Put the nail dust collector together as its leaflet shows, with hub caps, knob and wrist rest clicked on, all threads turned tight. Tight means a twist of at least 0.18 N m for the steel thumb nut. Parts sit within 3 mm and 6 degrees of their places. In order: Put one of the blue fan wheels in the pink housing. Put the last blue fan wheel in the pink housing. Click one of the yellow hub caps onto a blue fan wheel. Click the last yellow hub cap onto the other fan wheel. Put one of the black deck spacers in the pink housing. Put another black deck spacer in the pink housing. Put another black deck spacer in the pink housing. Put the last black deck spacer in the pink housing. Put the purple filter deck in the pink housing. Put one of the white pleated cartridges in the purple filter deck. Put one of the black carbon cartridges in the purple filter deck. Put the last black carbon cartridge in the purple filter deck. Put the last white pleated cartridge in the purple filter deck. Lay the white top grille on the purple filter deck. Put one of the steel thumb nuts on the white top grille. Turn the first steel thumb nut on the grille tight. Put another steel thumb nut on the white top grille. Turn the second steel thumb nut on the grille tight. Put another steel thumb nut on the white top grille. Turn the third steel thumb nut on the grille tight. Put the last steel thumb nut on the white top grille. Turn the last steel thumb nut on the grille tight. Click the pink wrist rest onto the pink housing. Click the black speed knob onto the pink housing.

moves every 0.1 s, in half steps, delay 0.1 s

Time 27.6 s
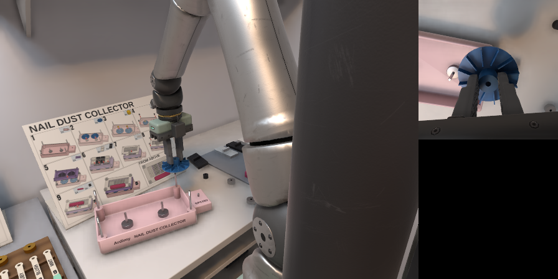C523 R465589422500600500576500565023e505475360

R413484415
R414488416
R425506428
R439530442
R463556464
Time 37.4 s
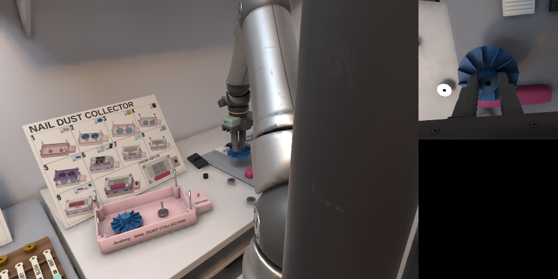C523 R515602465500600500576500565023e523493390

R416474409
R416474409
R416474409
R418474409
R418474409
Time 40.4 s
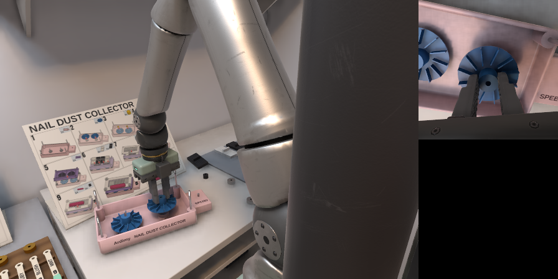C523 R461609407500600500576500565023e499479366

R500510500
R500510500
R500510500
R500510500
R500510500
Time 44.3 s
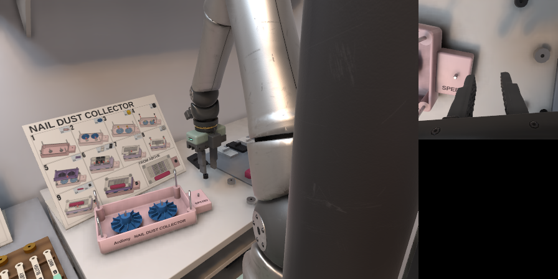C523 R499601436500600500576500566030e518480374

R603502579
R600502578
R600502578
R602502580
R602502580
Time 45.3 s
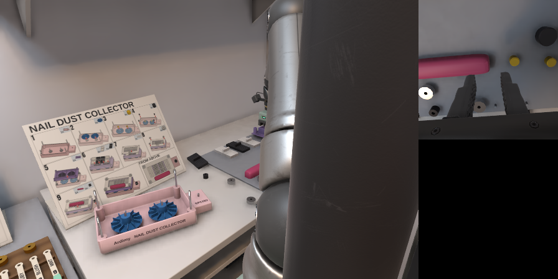C523 R555604478500600499576500565030e543506400

R519544517
R503526506
R500508500
hold
hold
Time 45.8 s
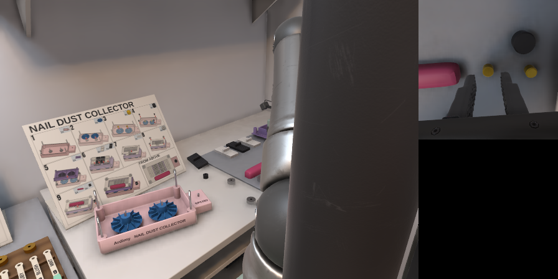C523 R559611481500600500576500565030e544511402

R499518501
R499536501
R500540500
R500532500
R500518500
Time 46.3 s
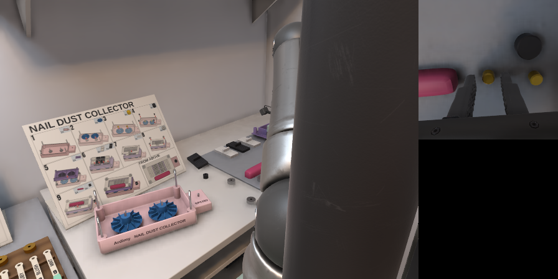C523 R559618481500600500576500565030e545515405

hold
hold
R500500500500500500470
hold
hold
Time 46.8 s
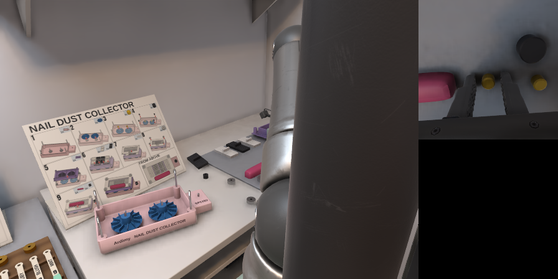C523 R559620481500600500576500565015e545515405

hold
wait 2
R496476498
R490450493
R462436472
R430440450
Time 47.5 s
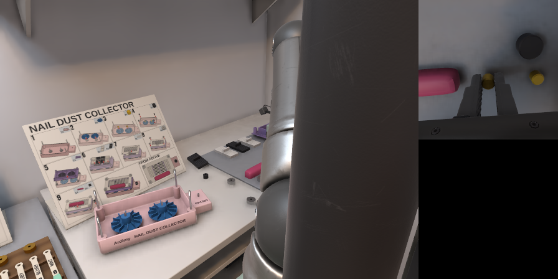C523 R557613480500600500576500565015e542508401

R409454434
R400472427
R395482426
R394482424
R397482424
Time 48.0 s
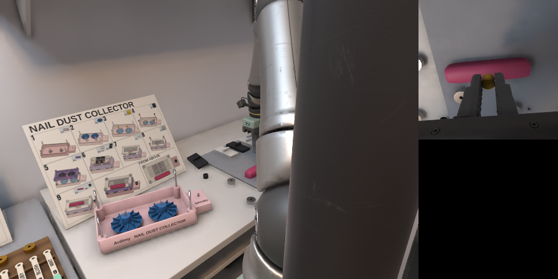C523 R530603462500600501576499565015e528489387

R397484424
R397484424
R397482424
R395482426
R395482426
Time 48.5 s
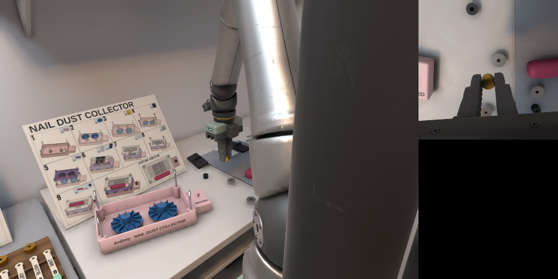C523 R501598441500600500576499565015e516480372

R397484424
R396484423
R394482424
R395482426
R397484424e477494473
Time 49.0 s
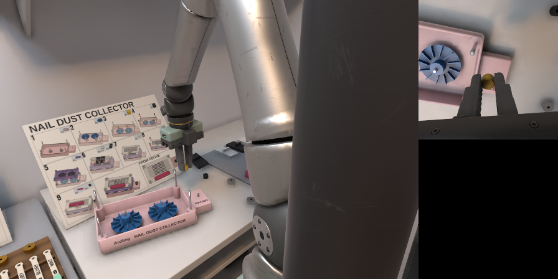C523 R472593420500600500576499565015e506475361

R397484424
R398488429
R400498430
R425528445
R450552462
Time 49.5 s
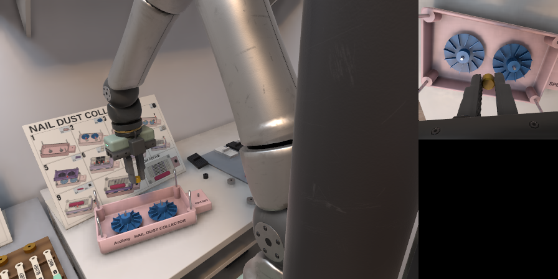C523 R444591401500600500576499565015e497476357

R475558482
R493548496
R500528500
hold
hold
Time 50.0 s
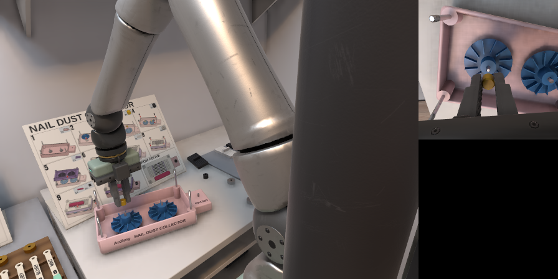C523 R439603397500600500576500565015e491480361

hold
R501516501
R501530501
R500528500
R500520500
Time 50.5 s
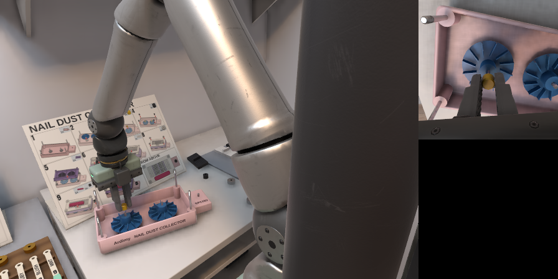C523 R439608397500600500576500565015e489482363

R500514500
R500510500
R500508500
R500508500
R500506500
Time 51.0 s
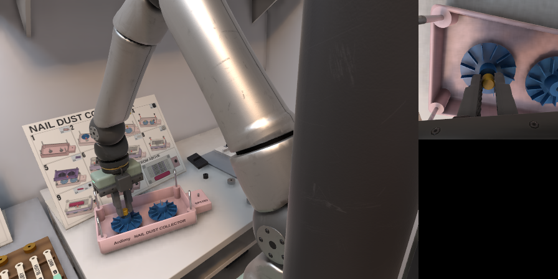C523 R439611397500600500576500565015e488483364

hold
hold
hold
R500504500
R500510500
R500514500
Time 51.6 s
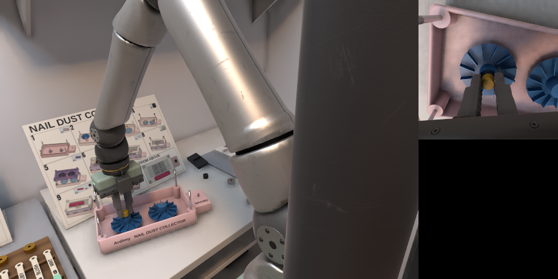C523 R439612397500600500576500565015e487484364

R500514500
R500516500
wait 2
R500506500
R500498500
R500496500
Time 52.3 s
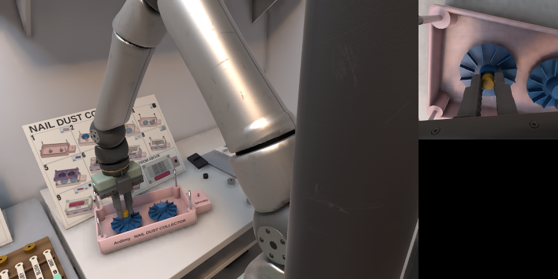C523 R439612397500600500576500565015e487484364

hold
hold
R500498500500500500511
hold
R500500500
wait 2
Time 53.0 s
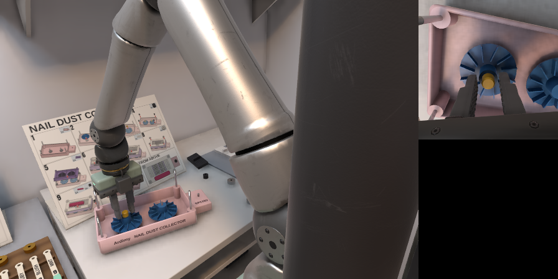C523 R439612397500600500576500565026e487484364

hold
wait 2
R500474500
R504446502500500500504
R521424513
R540418531
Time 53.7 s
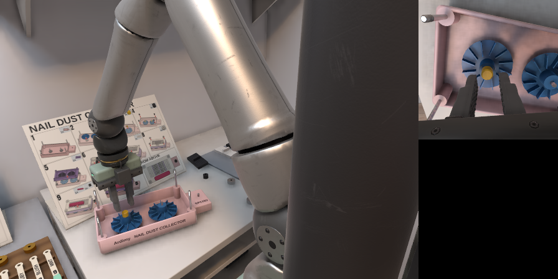C523 R441601398500600500576500566030e493479360

R568442551
R595478567
R606502576
R606506576
R605508574500500500500
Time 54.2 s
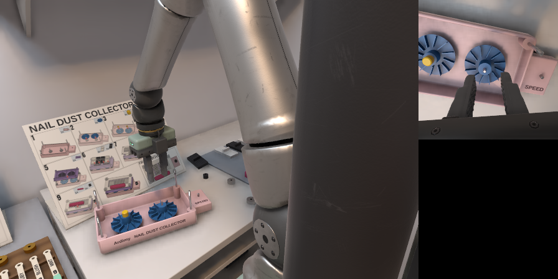C523 R466594416500600500576500566030e506475361

R604508577
R604508577
R605508574
R605508574
R604506577
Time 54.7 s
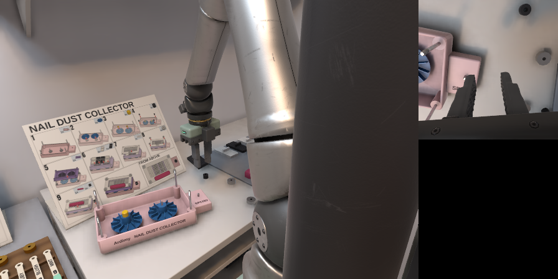C523 R495596437499600500576501565030e516479371

R606506576
R606508576
R604508577501500501500
R603508576
R606506576
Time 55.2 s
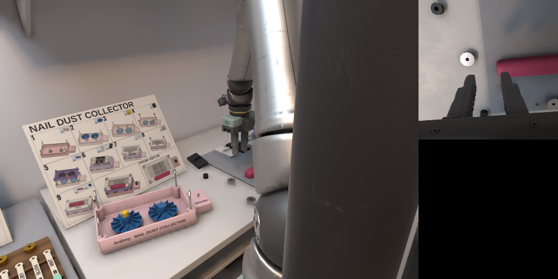C523 R525598457499600500576501566030e528487384

R606508576e554546548
R605508574
R605508574
R603508576
R603512576
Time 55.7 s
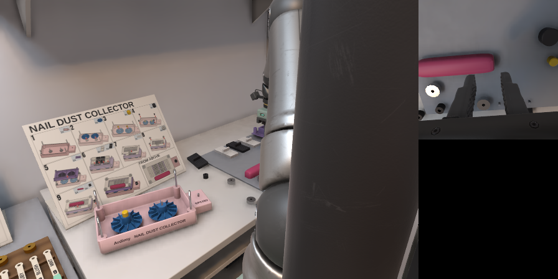C523 R555600478499600500576501566030e542503397

R591526566
R575542553
R546548534
R521544516
R504526507
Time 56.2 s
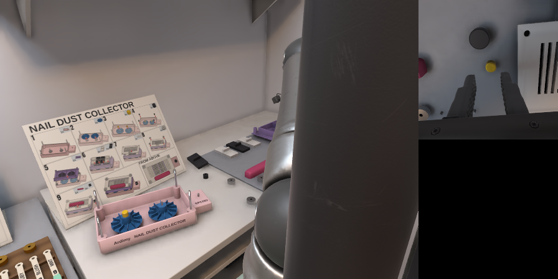C523 R572610490499600500576501566030e551523407

R501508501
hold
hold
R499518501
R499536501
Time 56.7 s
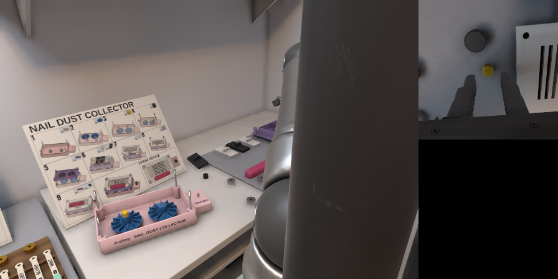C523 R572613490499600500576501565030e551524408

R497540500
R499534499
R500518500
R500506500
hold
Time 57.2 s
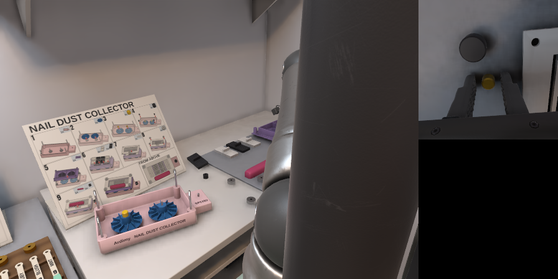C523 R572620490499600500576501565030e551527409

R500500500500500500470
hold
hold
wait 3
R500476500
R493450496
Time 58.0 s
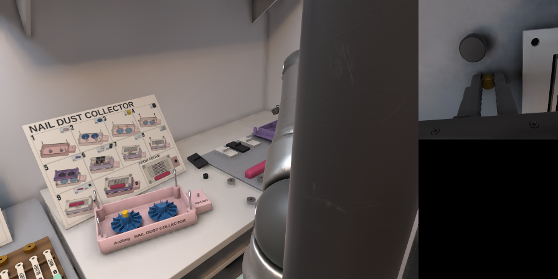C523 R572619490499600500576501565015e551526408

R468432475
R439432453
R416448436
R405472424
R398486420
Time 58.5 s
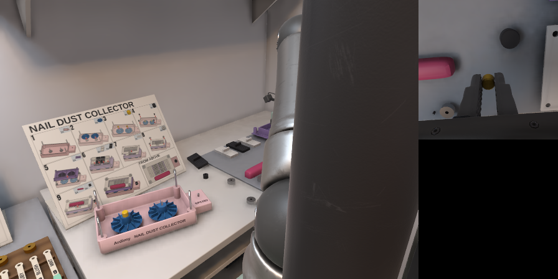C523 R557604479499600501576500566015e542503397

R397488421
R397488421
R397488421
R398488420
R398488420
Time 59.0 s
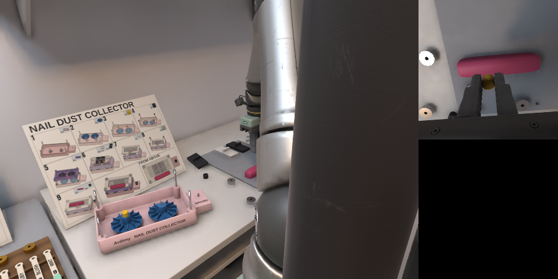C523 R528601457499600501576500565015e528486383

R397488421
R397488421499500499500
R397488421
R397488421
R397490421
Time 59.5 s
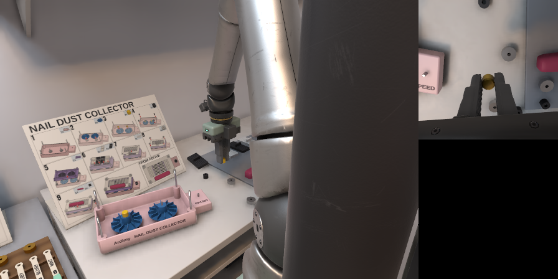C523 R499597436500600500576500565015e516478369

R398490420
R398488420
R400492422
R408508430
R422526442
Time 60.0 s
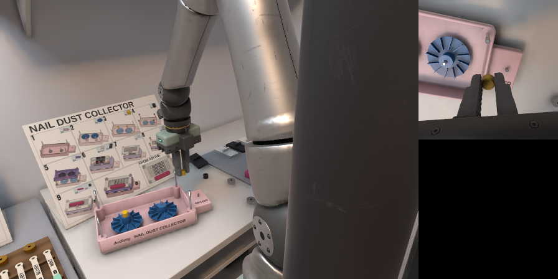C523 R471595414500600500576500565015e506474359

R450538462
R478540483
R494526494
hold
hold
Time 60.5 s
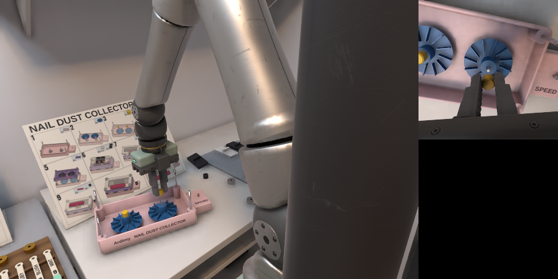C523 R461603407500600500576500565015e501477362

hold
R500516503
R500530503499500499500
R499528501
R500520500
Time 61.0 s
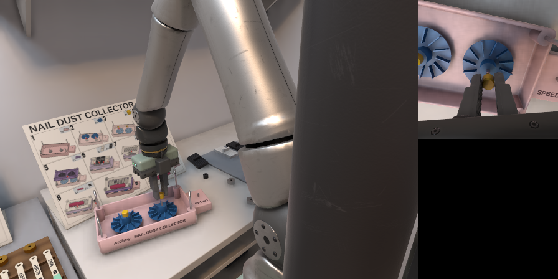C523 R461607408500600499576500565015e499479365

R501512499
R500510500
R500510500
R500508500
R500504500
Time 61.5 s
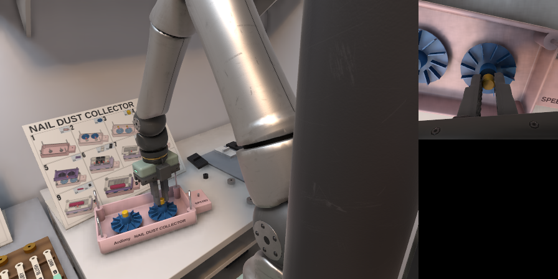C523 R461611407500600499576500565015e498480367

hold
hold
R500506500
R500510500
R500512500
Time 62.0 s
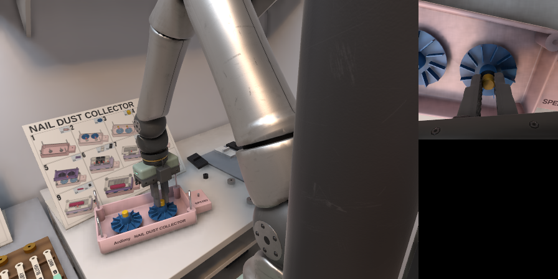C523 R461612407500600499576500565015e497481367

R500514500
R500516500
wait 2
R500506500
R500498500
R500496500
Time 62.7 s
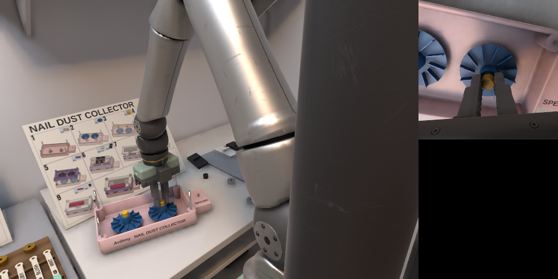C523 R461612407500600500576500565015e498481367

hold
hold
R500498500500500500511
R500500500
hold
hold
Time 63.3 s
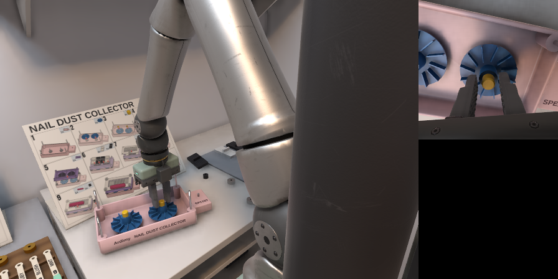C523 R461612407500600500576500565026e498481367

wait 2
R500478500
R503454503500500500506
R511432517
R522424540
R538444569
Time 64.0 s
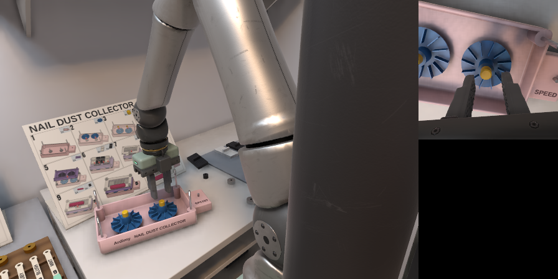C523 R463600410500600500576500565032e504476361

R550476593e526510536
R556498604500500500500e523522553
R559504604
R559506604
R557510603503500500500
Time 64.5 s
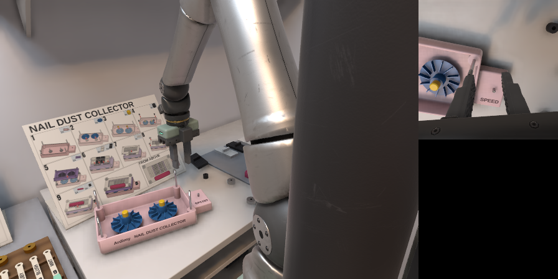C523 R478595436500600499576500566032e510482374

R555520595
R546534580
R530556554
R514568529
R504562510
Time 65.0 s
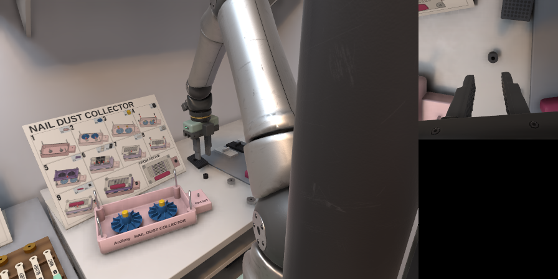C523 R490605457500600500576500566032e512493389

R501546501
R499524499
hold
hold
hold
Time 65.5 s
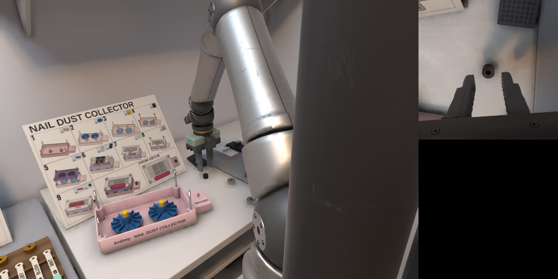C523 R490613458500600501576500566032e511496392

R500518500
R500536500
R500540500
R500532500
R501518499
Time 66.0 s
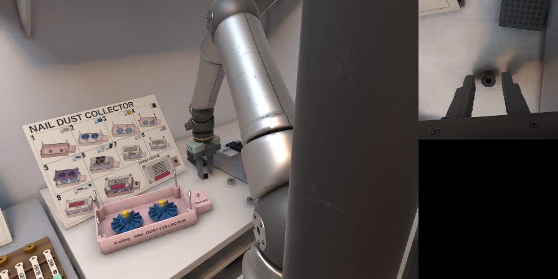C523 R490621458500600501576500566032e511500395

hold
hold
R500500500500500500468
hold
hold
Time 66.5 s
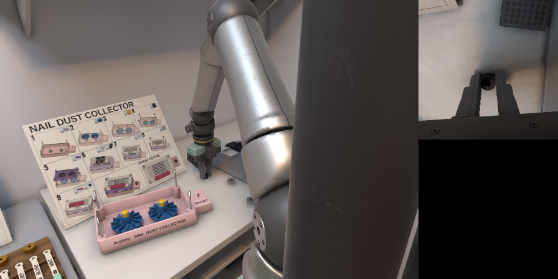C523 R490622458500600501576500566017e511500395

hold
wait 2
R500476500
R499448499
R492418489
R481404474
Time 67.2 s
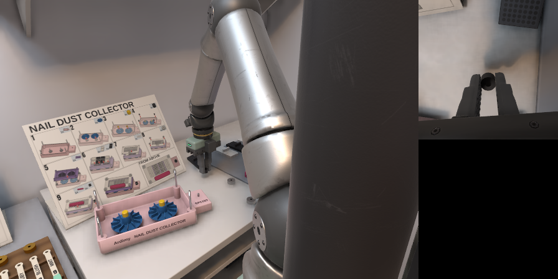C523 R489611457500600501576500565017e511494390

R460416444
R441438418
R433456404
R431464400
R430468401
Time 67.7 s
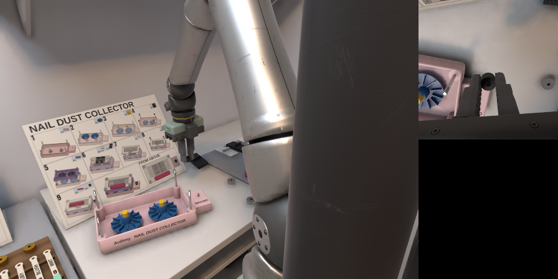C523 R474594435500600501576499565017e507480371

R430468401
R430468401
R429468399
R429468399
R430468401497500500500
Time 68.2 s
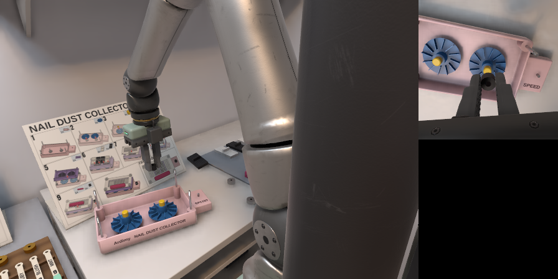C523 R454585407500600501576499565017e504473354

R430468401
R433470401
R433480404
R438498412
R456532440
